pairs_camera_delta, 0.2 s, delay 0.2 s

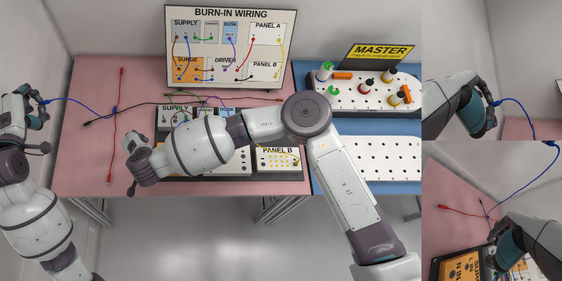R -220 25 1120, 27 4 96, -74 -64 23, 33, tips 21 31 153, 34 84 155, 9 85 155. L -488 -106 921, 10 -28 95, 42 88 21, 0, tips 24 -45 132, 29 -70 135, 9 -55 79. Base. Camera 1201, 7 -41 -91

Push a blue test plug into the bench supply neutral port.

R: position x=+0 y=+0 z=+0 grip=+1 thumb thumb_x=+0 thumb_y=-1 thumb_z=+0 middle middle_x=+0 middle_y=+0 middle_z=+0 | L: position x=+23 y=-52 z=-27 rotation rx=+6.7 ry=+3.4 rz=+9.7 thumb thumb_x=+2 thumb_y=-10 thumb_z=-5 index index_x=+1 index_y=+10 index_z=-6 middle middle_x=+0 middle_y=+0 middle_z=+0 | base forward=+0 left=+0 turn_left=+0.0
